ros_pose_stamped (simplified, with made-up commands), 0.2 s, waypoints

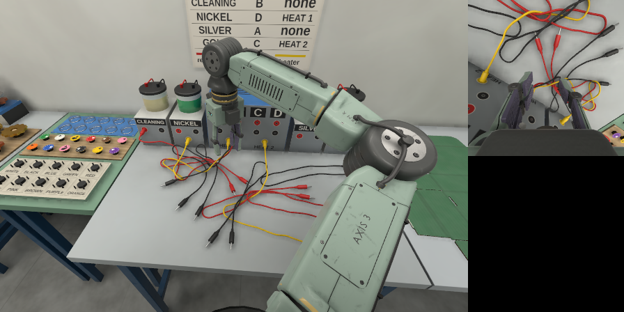R 728 58 905, 0 -1 -100, -58 82 -1, 48. Base. Camera 240 5 1301, 75 5 -66, 6 -100 0
pose: {position: {x: 0.7282, y: 0.0577, z: 0.9051}, orientation: {x: 0.304, y: -0.953, z: 0.003, w: 0.000}}
gripper: {position: 0.0480}
base: {forward: 0.0000, left: 0.0000, turn_left: 0.000}

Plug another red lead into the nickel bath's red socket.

pose: {position: {x: 0.7194, y: 0.0462, z: 0.8996}, orientation: {x: 0.310, y: -0.951, z: -0.002, w: 0.003}}
gripper: {position: 0.0221}
base: {forward: 0.0001, left: 0.0000, turn_left: 0.000}
